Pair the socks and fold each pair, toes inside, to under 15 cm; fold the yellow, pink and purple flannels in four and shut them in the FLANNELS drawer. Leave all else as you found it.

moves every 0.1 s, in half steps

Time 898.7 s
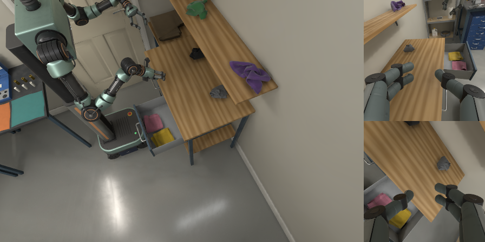C564 R453748445552580530584456469037t500472646i512526647m488527647e364737385 L416746558559543431419522445036t500527646i512474647m488474647e308733571

R534444528523520500500 L499478485495500485500
R534448528526518505500 L502478484494500487500
R533450527525518507500 L504478484494500487500
R532448529525518507500 L504478484494500487500
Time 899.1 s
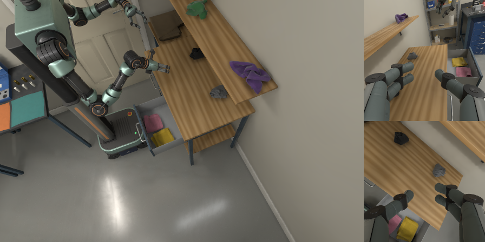C564 R460737452554576537580467451037t500472646i512526647m488527647e373737392 L417742555562535430422528444036t500527646i512474647m488474647e306734571

R531448531526518505500 L502478484493502489500
R531448531528518506500 L500478483495500490500
R530448528528516506500 L502478484496500488500
R531446526525516507500 L502480484494500487500
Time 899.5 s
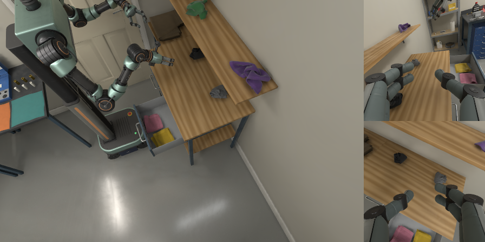C564 R467726458555571544574482436037t500472646i512526647m488527647e382735398 L418737551565527429424533444036t500527646i512474647m488474647e305735569

R532448529525518507500 L502478484494500487500
R531448531526518505500 L502478484494500487500
R531448531526518505500 L503478486494500487500
R522460521519512505500 L500484489
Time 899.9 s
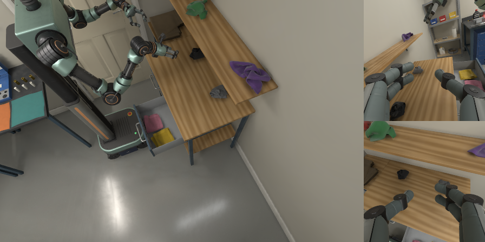C564 R475715465558565549566498425037t500472646i512526647m488527647e390733407 L419733548567518428427537442036t500527646i512474647m488474647e305736567

R510480508510506502500
L497496497
hold
hold
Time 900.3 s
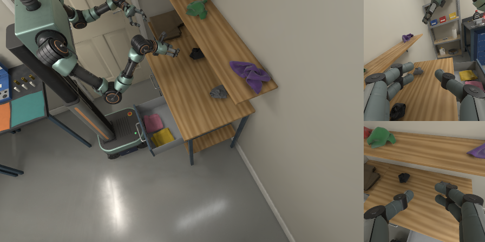C564 R475714466558564550565500424037t500472646i512526647m488527647e391732408 L419732548567518428427537442036t500527646i512474647m488474647e305736567

R496500499
hold
L500500500499500497500
L501500498
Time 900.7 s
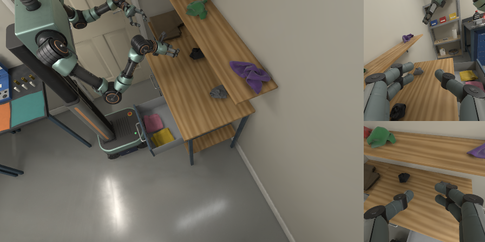C564 R475715466558564550565500424037t500472646i512526647m488527647e391732408 L419733548567517428428537442036t500527646i512474647m488474647e305736567

L499498497500500500500
hold
hold
B501499500
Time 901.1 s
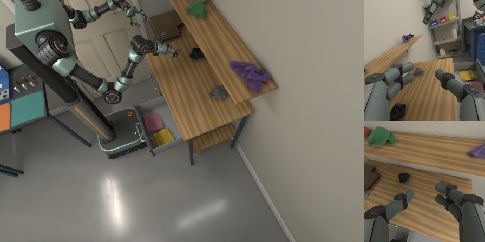C564 R475715466558564550565500424037t500472646i512526647m488527647e391732408 L419733548567517428427537442036t500527646i512474647m488474647e305736566

B504493500
B510483500
B517471500
B523460500
